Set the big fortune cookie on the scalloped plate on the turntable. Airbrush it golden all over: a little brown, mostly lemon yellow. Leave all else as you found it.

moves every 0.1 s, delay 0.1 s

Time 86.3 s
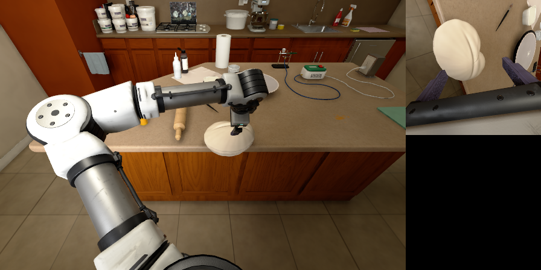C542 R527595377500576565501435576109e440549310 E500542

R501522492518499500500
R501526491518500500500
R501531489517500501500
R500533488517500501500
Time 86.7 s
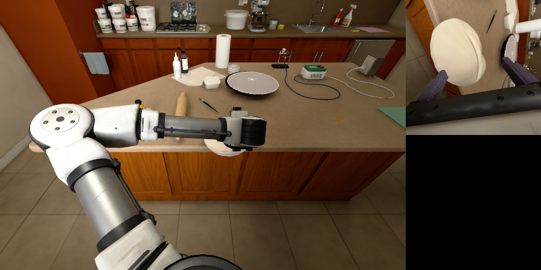C542 R527606373499556583500417556109e439555312 E500542

R500534488517500500500
R500532490517500500500e508527515
R500530494517500500500e512527516
R500527500518500501500e516528517
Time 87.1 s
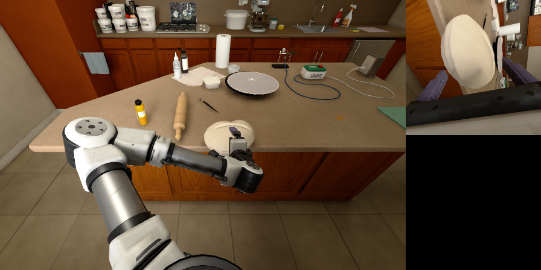C542 R528619369500537593500407537109e441563316 E500542

R500524505518500501500
R500520508517500500500
R500517510516500500500
R500510514515500500500
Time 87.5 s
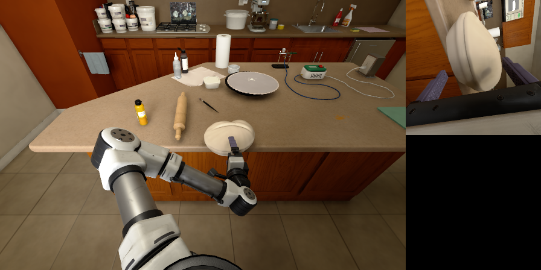C542 R528630371500509600500400509109e449578323 E500542

R500503518513500501500e502526500
R499499520512500501500e495528495
R498498519511500500500e495525494
R499498512507500500500e497515496
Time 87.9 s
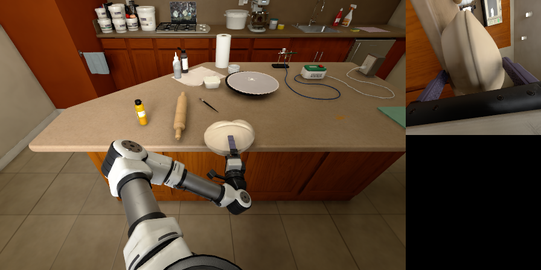C542 R528630379500490600500400490110e449588323 E500542

R500500504503500500500e500506499
hold
hold
R500500503e497502498
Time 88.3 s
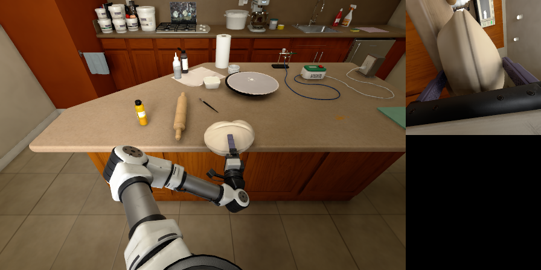C542 R528630380500487599500401487110e449590322 E500542

R500499506499500500500e495505496
R500498507e494507495
R500498508e495508495
R500498508499500500500
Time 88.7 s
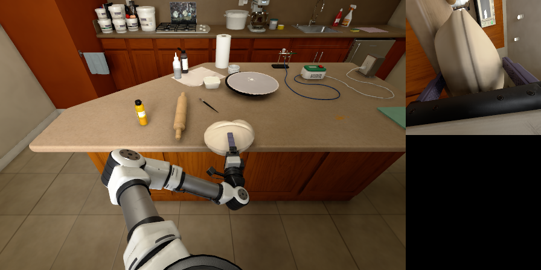C542 R528629382500487599500401487110e448592321 E500542

R500499507
R500498507499500500500
R500499506
hold
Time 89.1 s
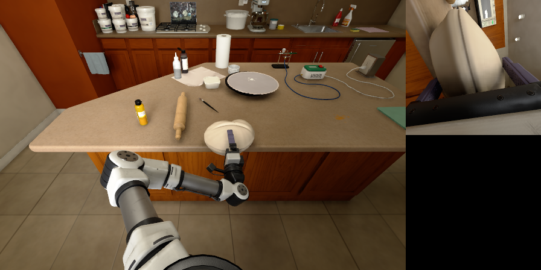C542 R528628385500489599500401489109e447593320 E500542

R500500502
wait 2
R500501502501500500497
hold
R500502502
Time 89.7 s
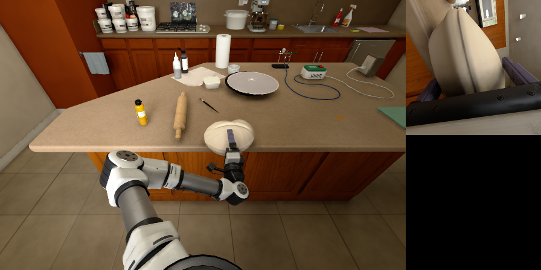C542 R528628385500489599500401489109e447592320 E500542

hold
R500503502501500500497
hold
R500503502501499500497
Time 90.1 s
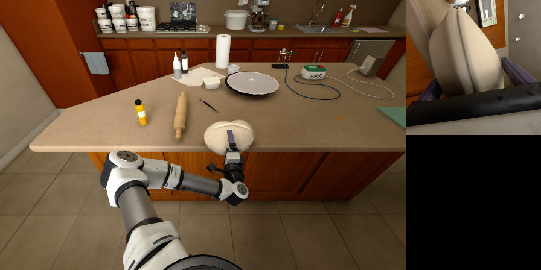C542 R528629385500488599500401488105e447593321 E500542

hold
R500502502501500500497
hold
R500502502500500500497
